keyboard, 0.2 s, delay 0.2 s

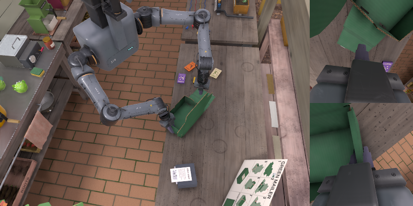R -8 1385 651, 33 90 -29, -66 0 -75, 14. L 193 1300 883, 1 100 0, -96 1 29, 0. Base. Camera 1408, -8 85 53, 100 9 0

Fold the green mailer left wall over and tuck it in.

R> x3 L> d13 f3 w14 q8
